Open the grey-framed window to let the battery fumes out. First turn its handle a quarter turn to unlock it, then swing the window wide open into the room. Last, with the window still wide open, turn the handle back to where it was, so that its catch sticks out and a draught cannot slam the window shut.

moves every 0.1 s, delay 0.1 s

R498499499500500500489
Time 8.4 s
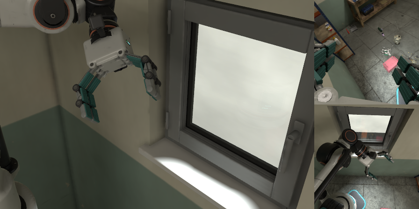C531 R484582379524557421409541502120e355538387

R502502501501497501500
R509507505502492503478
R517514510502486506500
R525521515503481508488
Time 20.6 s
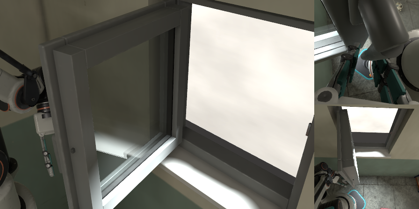C531 R432659427518584449408496461034e379533381

R492475515502500499500
R493470520502500499538
R494464526502500500500
R495459530502500500540
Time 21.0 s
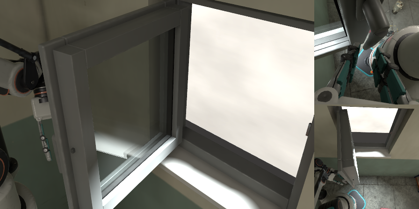C531 R429646436518585451408497462040e377536372

R497462528502500500540
R498467523501500500532
R498474517
R498481512501500500500
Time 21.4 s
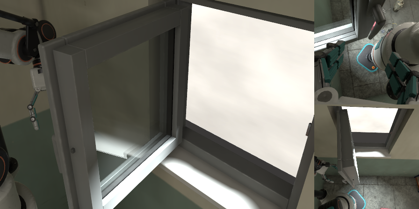C531 R428631448518586452408498462105e379535372

R499489506
R499496500
hold
hold
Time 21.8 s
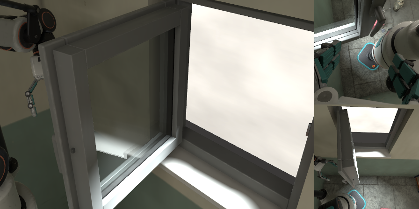C531 R428627451518586453408498462105e379535372

hold
hold
R499498498
R498498497
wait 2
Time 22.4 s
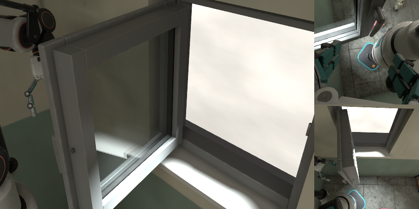C531 R428627450518586453408498462105e379536372

hold
hold
hold
hold
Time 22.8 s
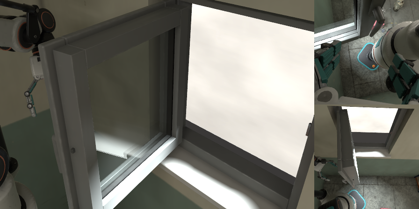C531 R428627451518586453408498462105e379535372

hold
hold
hold
hold
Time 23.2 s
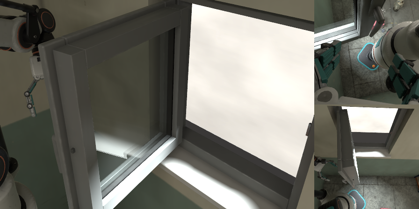C531 R428627450518586453408498462105e379535372

hold
hold
hold
hold
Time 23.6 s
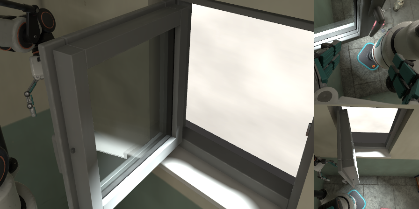C531 R428627451518586453408498462105e379535372

done
